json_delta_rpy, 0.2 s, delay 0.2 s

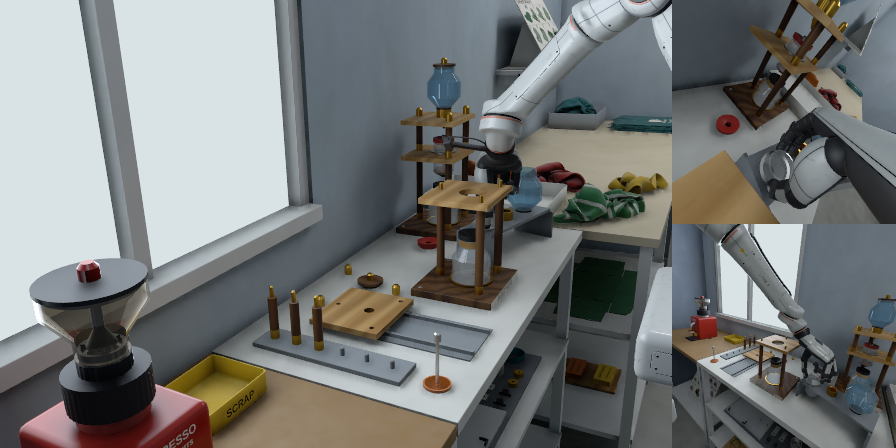R 584 -357 111, 0 0 -100, 33 -94 0, 51, tips 22 29 177, 33 101 178, 9 101 178, -14 57 94, -31 55 85. Base. Camera 121 1099 593, 50 -81 -31, -86 -51 -5

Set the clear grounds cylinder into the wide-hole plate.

{"arm": {"position": {"x": 0.2, "y": 0.6, "z": 2.2}, "grip": 0.24, "thumb": {"thumb_x": 0.5, "thumb_y": 11.9, "thumb_z": -2.0}, "index": {"index_x": -0.9, "index_y": -4.6, "index_z": 0.0}, "middle": {"middle_x": 0.0, "middle_y": -4.5, "middle_z": -0.9}, "ring": {"ring_x": 0.0, "ring_y": 0.0, "ring_z": -3.0}, "little": {"little_x": 0.0, "little_y": 0.0, "little_z": -3.0}}}
